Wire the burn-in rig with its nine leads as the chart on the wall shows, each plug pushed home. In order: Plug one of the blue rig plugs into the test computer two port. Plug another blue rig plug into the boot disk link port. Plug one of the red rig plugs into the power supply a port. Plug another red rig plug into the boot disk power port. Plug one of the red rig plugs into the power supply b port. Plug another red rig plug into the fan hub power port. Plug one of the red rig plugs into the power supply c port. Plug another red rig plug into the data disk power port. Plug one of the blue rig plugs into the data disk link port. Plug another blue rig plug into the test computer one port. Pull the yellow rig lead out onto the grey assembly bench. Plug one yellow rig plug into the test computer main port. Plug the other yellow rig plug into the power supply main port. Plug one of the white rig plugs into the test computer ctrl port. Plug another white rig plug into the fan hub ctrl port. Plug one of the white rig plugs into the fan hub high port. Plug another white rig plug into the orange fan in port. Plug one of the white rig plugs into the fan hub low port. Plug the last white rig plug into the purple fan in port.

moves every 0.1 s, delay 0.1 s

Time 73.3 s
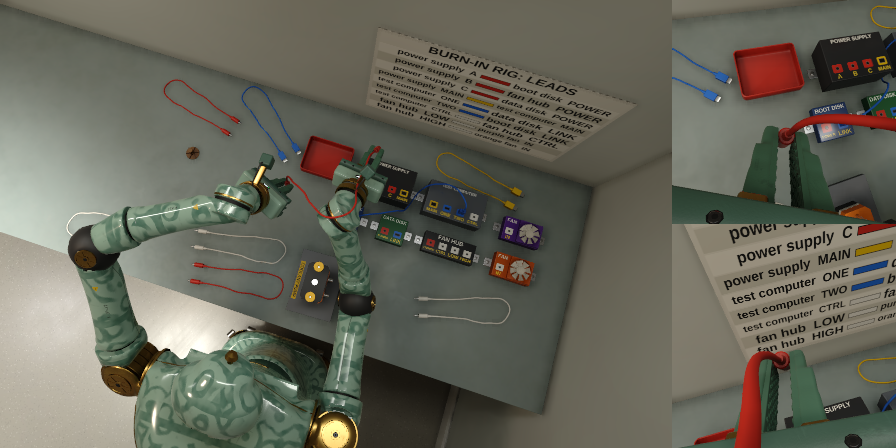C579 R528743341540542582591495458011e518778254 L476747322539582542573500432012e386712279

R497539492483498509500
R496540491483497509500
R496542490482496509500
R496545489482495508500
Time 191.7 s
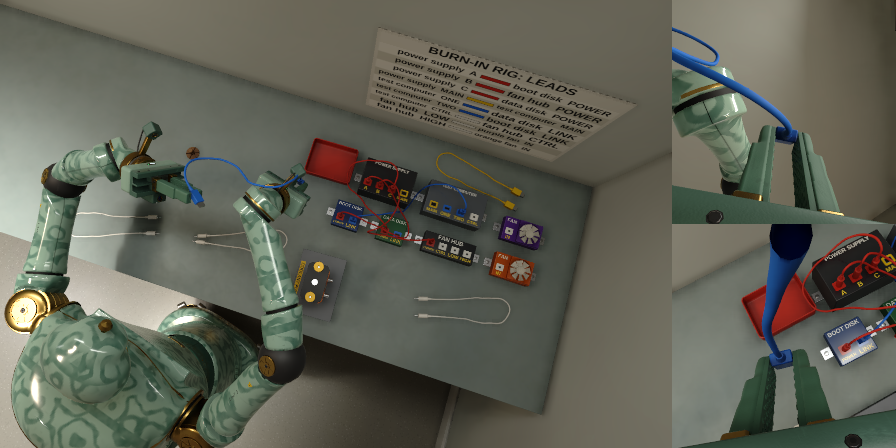C579 R482747323531582548584500446016e479714226 L441690300585470456452423459016e340755326

L505523500514501514500
L505523503514500514500
L504523504514499515500
L503522506514499515500
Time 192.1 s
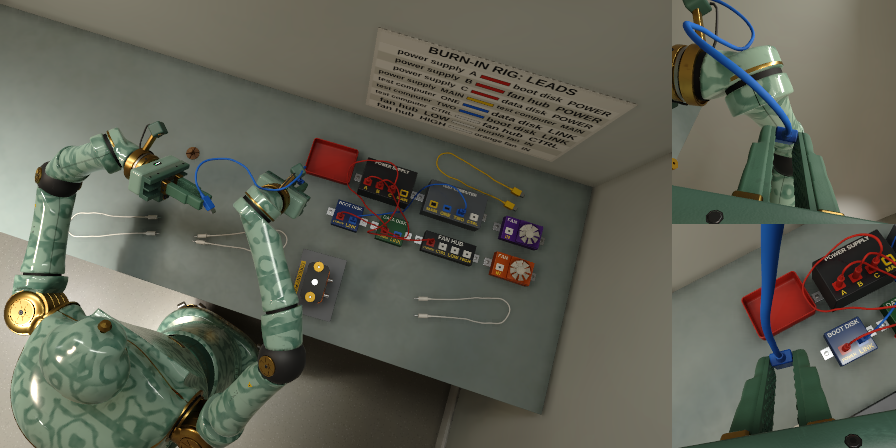C579 R482747323531582548584500446016e479714226 L443701300587501451468425442016e340746325

L502522508514498515500
L502522511514497515500
L501522513513496514500
L500521515513496514500
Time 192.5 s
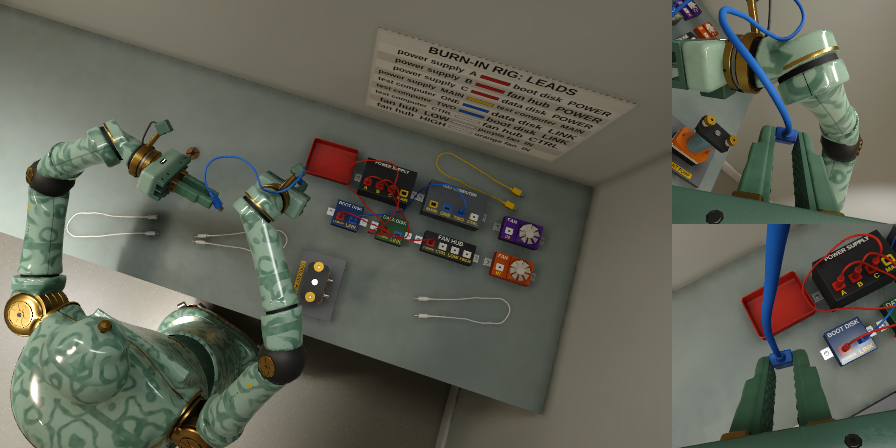C579 R482747323531582548584500446016e479714226 L444709303586525456483432429016e340740323

L499520517513495514500
L498519520513495514500
L497518522513494514500
L496516524513493514500
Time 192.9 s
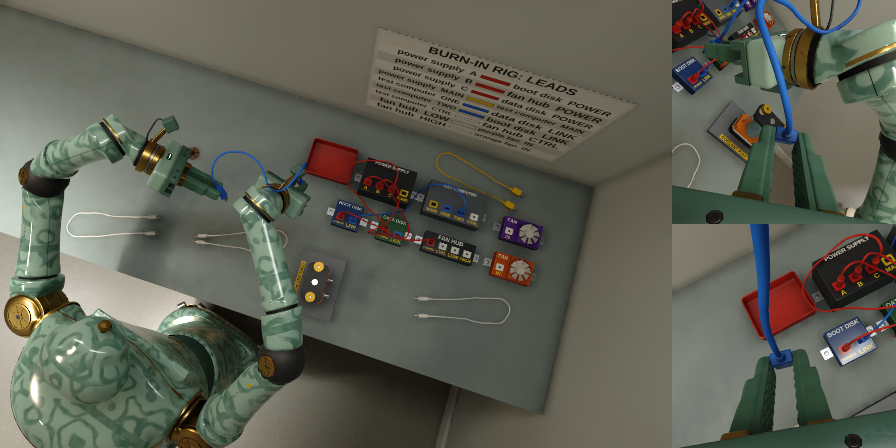C579 R482747323531582548584500446016e479714226 L444718311581549468501444417016e342734321

L494514525514492514500
L492512527514492513500
L490510529513491512500
L488508531513491512500e501485492
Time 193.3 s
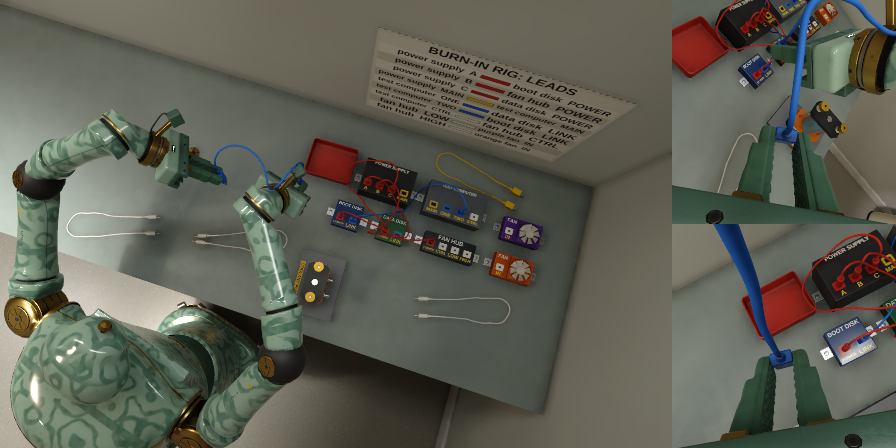C579 R482747323531582548584500446016e479714226 L441725323571570490521465409016e344726318

L487506531514490511500e500484492
L485503532514490511500
L483501531514490510500
L484499527512491508500
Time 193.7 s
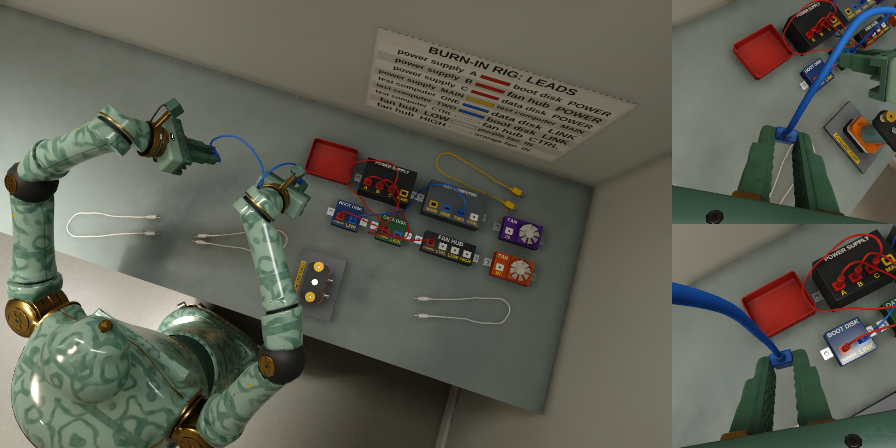C579 R482747323531582548584500446016e479714226 L437727335560579510536485408016e344722315

L487498520509493505500
L492498510505496503500
L497498503
hold
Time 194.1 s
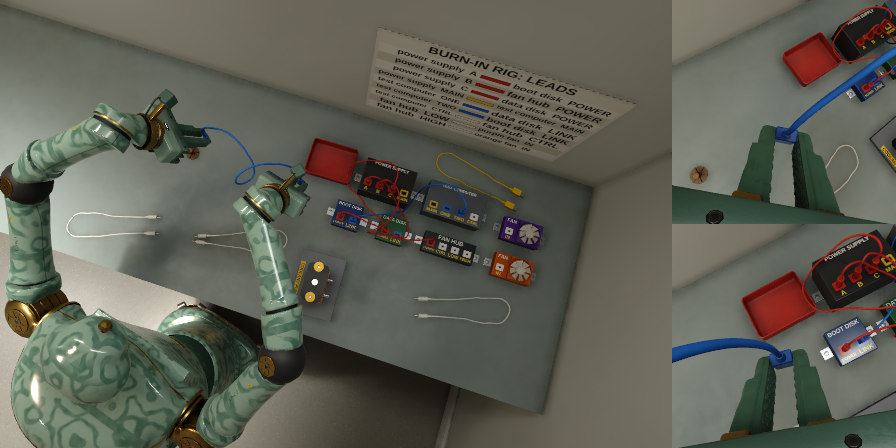C579 R482747323531582548584500446016e479714226 L431727344551582526546500411016e343719314

L500499499
hold
B500498500
B501493501
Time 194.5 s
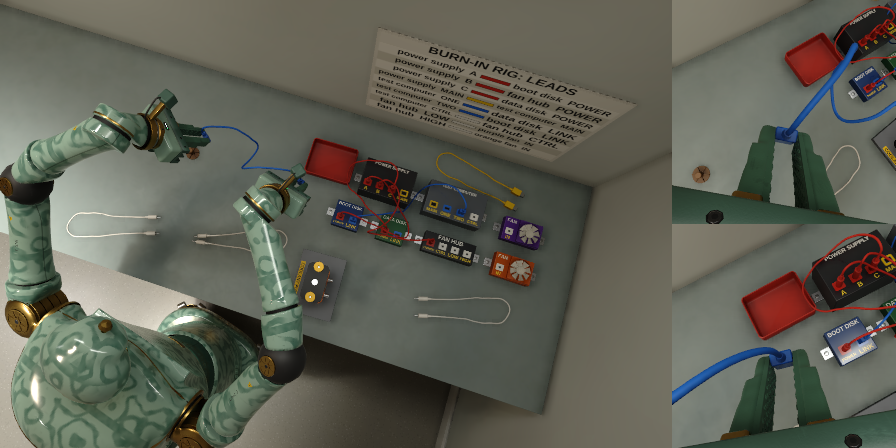C579 R482747323531582548584500446016e479714226 L431727344551582526546500411016e343719314

B502486503
B504478505
B505471507
B506463509
